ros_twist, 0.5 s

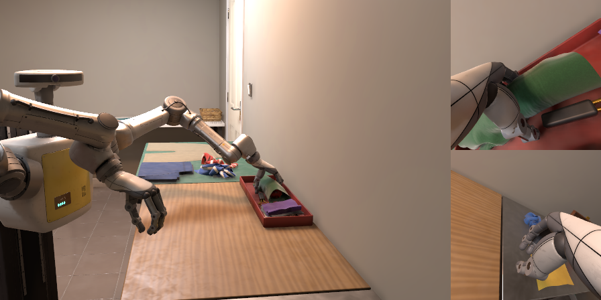R 535 -231 183, 17 0 -99, 99 0 17, 22, tips 15 32 134, 25 69 135, 7 70 135, -12 70 132. L 643 634 23, 0 0 -100, -86 -51 0, 80, tips 11 -4 134, 25 -99 136, 7 -100 136, -11 -100 131. Base. Camera 997 -1060 571, -30 93 -21, 95 31 1

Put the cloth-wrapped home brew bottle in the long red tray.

right_twist: {linear: {x: 0.000, y: 0.000, z: 0.000}, angular: {x: 0.00, y: 0.00, z: 0.00}}
right_gripper: {position: 0.022}
right_thumb: {thumb_x: 0.000, thumb_y: 0.000, thumb_z: 0.000}
right_index: {index_x: 0.000, index_y: 0.000, index_z: 0.000}
right_middle: {middle_x: 0.000, middle_y: 0.000, middle_z: 0.000}
right_ring: {ring_x: 0.000, ring_y: 0.000, ring_z: 0.000}
left_twist: {linear: {x: -0.003, y: 0.000, z: 0.003}, angular: {x: 0.00, y: 0.00, z: 0.00}}
left_gripper: {position: 0.094}
left_thumb: {thumb_x: -0.001, thumb_y: 0.007, thumb_z: 0.000}
left_index: {index_x: 0.000, index_y: -0.007, index_z: 0.001}
left_middle: {middle_x: 0.000, middle_y: -0.005, middle_z: 0.000}
left_ring: {ring_x: 0.000, ring_y: -0.006, ring_z: 0.000}
cmd_vel: {linear: {x: 0.000, y: 0.000}, angular: {z: 0.000}}
